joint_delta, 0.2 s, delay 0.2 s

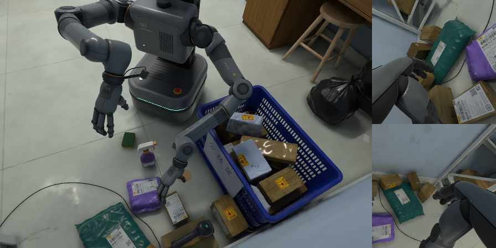R joints 103 31 -66 67 -110 85 -122, 617 89 566, 0 0 -100, 100 0 0, 96, tips 17 -13 122, 29 106 124, 6 107 125, -18 107 121. L joints 34 62 -58 92 25 -36 25, 661 316 209, 25 33 -91, -86 50 -5, 96, tips 17 19 119, 30 -112 120, 6 -113 121, -19 -113 117. Torso joints 49. Camera 930 438 1186, -53 -17 -83, -38 93 5

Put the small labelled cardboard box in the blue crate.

L609478336360814671207500t500500500i500501500m500500500r500500500
